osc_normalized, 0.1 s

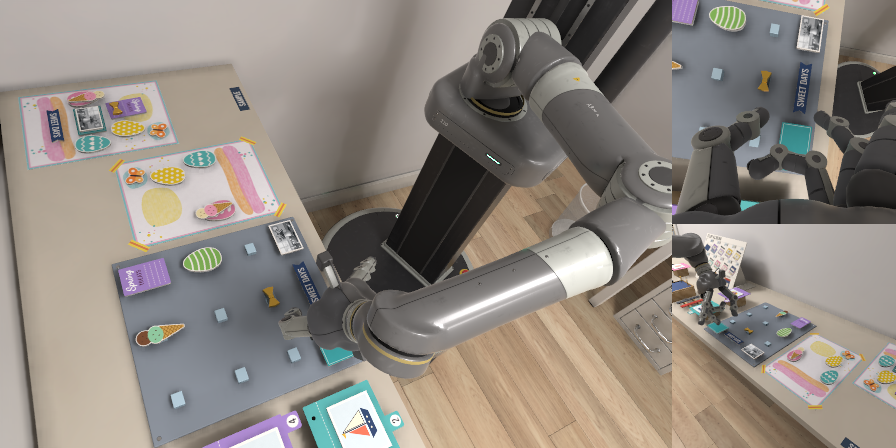R 604 59 906, -15 -54 -83, -97 24 3, 62, tips 0 -32 176, 30 127 155, 0 53 178, -30 -25 119. Camera 916 242 1631, -52 -31 -80, -69 70 18

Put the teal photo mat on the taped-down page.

[-0.005, 0.092, -0.040, 0.001, -0.006, -0.050, 0.19, 0.000, 0.000, 0.000, 0.000, 0.000, 0.000, 0.000, 0.000, 0.000, 0.000, 0.000, 0.000]
